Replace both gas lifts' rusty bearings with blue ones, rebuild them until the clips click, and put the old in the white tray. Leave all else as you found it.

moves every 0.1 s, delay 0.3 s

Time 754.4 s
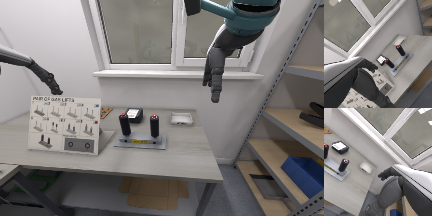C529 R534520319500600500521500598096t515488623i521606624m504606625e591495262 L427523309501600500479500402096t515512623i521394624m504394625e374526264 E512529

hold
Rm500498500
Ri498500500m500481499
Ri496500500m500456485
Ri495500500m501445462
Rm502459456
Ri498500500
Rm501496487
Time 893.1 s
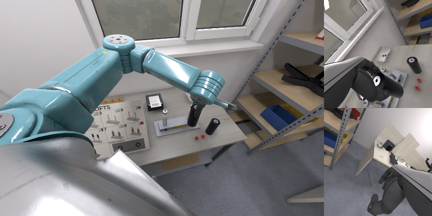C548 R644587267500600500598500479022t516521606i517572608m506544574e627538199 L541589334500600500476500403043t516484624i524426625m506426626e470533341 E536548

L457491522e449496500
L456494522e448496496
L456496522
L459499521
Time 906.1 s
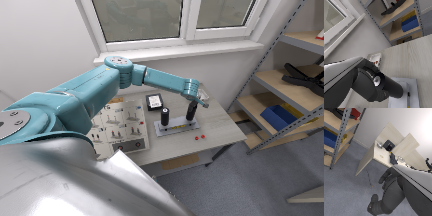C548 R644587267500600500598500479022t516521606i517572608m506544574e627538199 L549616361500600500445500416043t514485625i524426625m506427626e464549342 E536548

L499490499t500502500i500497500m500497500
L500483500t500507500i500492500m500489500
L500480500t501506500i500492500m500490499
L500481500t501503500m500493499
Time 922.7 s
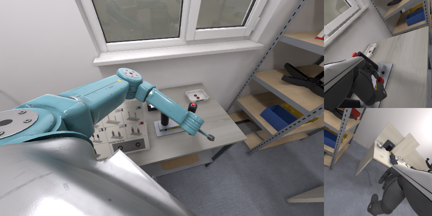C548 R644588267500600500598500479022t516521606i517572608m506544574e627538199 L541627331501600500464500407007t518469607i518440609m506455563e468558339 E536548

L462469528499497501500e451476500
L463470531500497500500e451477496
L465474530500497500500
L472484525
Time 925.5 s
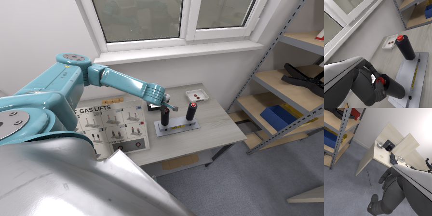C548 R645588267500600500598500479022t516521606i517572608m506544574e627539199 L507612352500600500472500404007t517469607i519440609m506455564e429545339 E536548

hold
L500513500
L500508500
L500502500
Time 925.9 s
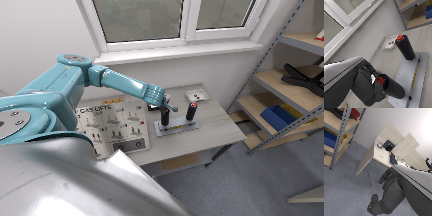C548 R645588267500600500598500479022t516521606i517572608m506544574e627539200 L507613353501600501472501404007t517469606i518439608m506455563e429546339 E536548

L500500500
L500499500
hold
hold
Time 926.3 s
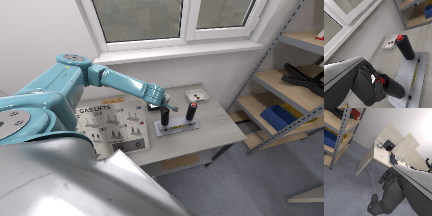C548 R644588267500600500598500479022t516521606i517572608m506544574e627539199 L507612352500600500472500404006t517469606i518439608m506455563e429546339 E536548

Lt502486492i503517490
Lt501495497i501506497
Lt500501500i499500500
Lt499502500i499498500
L501498500t499503500i499498500e501496501
L500495500t500503500i500497500e500494501
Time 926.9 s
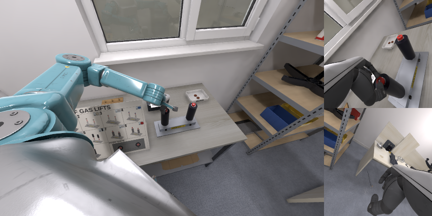C548 R645587267500600500598500479022t516521606i517572608m506544574e627538199 L506612352500600500472500404006t518469607i519439609m506455563e429545339 E536548

L500490500t499505500i499493499m500500502
L500486500t499510501i499489499m500501506
L500480500t498513503i498486500
L500474500t499510501m500500506
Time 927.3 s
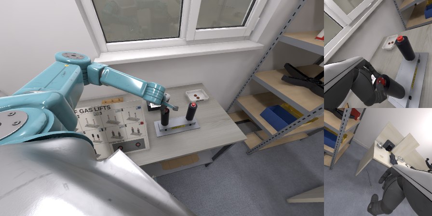C548 R644588267500600500598500479022t516521606i517572608m506544574e627538199 L507611352500600500472500404011t517472607i518436609m506455563e429544339 E536548

L499467500m500500506
L500464500
L500469500m500500503
L500478500
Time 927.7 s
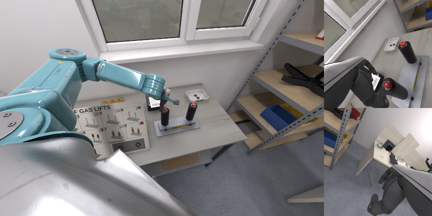C548 R644587267500600500598500479022t516521606i517572608m506544574e627538199 L507601352500600500472500404031t515485609i516422609m506456570e428541339 E536548

L500488500
hold
hold
hold
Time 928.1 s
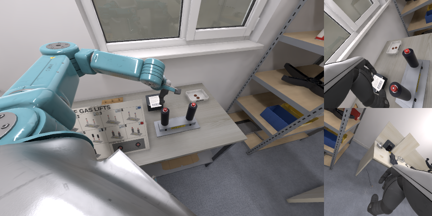C548 R644588267500600500598500479022t516521606i517572608m506544574e627538199 L507590352500600500472500404032t515486608i516421609m506456574e427537338 E536548

hold
hold
hold
hold
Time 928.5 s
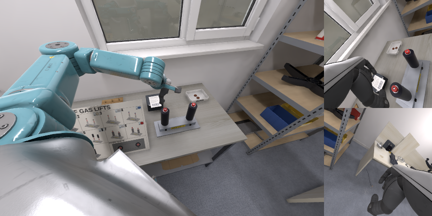C548 R644588267500600500598500479022t516521606i517572608m506544574e627538199 L507589352500600500472500404032t515486608i516421609m506456574e427536338 E536548

hold
hold
hold
hold
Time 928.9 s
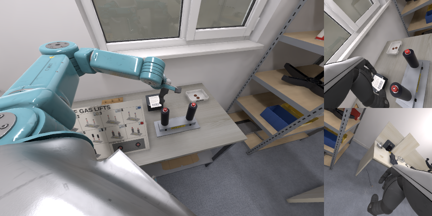C548 R644588267500600500598500479022t516521606i517572608m506544574e627538199 L507589352500600500472500404032t515486608i516421609m506456574e427536338 E536548

done
